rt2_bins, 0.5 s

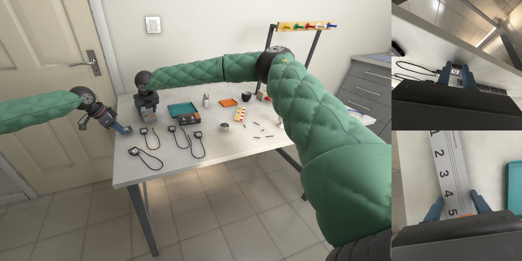R 974 -127 37, 40 3 -92, 7 -100 0, 65. L 869 12 28, 9 -46 -88, 98 17 0, 26. Camera 146 -36 493, 74 -33 -59, -41 -91 1

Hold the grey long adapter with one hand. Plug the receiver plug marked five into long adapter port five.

0 118 121 128 127 127 172 128 146 98 142 130 132 155 255
